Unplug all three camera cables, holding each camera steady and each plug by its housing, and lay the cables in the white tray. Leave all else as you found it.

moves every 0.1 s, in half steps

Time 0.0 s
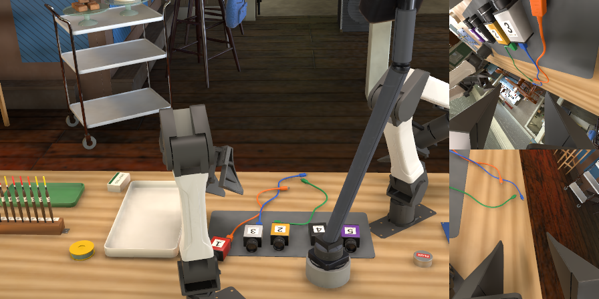C527 R589700632438565544503446584075 L493707596578552535441540571075

hold
R488502494505490498500 L499502497497496501500
R468504483513472493495 L497504492490492502492
R441510470524448485500 L492506485482484504500
R416516454535424480496 L490506477475476505494
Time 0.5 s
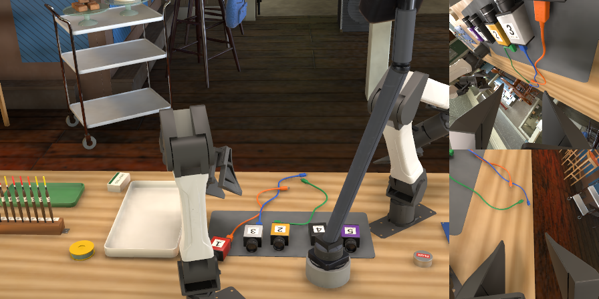C527 R585700630435565538489441580070 L492707595576554536438542566067

R403522445543408477500 L488508471465468507500
R398526440547402479497 L490510468458462507492
R397526442549398483500 L490514463455458508500
R395524441552396487496 L490516459454454510493
R395522441551396493500 L488512458457452509500
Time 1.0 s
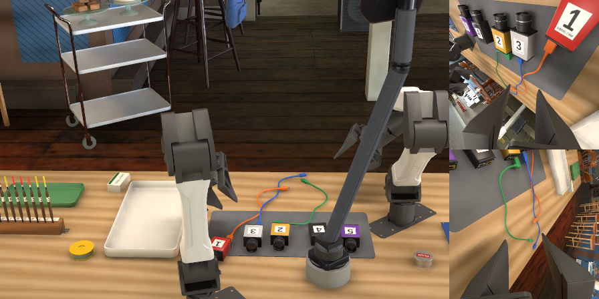C527 R561706618427568507435427519059 L490710587560571536420554527046

R392524439551396497496 L487510460459450510493
R393524437553398503500 L489508460461450509500
R389524436553396507497 L489508460463448510493
R393522433551398511500 L489510460465446511500
R396518435549396514496 L487512460467444512492
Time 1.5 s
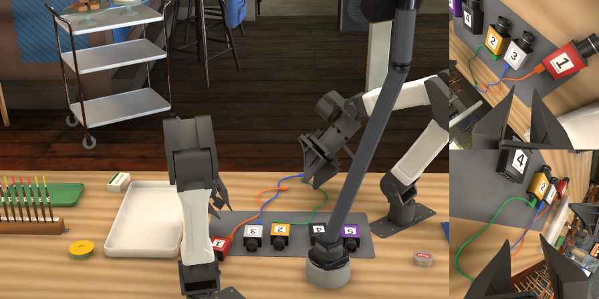C527 R537711605430568477453433443048 L487712579540585534415549480024

R401514435549396519500 L487512460470442514500
R401512435549396523497 L485512459475440514493
R400514437546396529500 L486510457479440514500
R398514436541396533496 L485510456481440515493
R397516437538396536500 L485510456484440514500
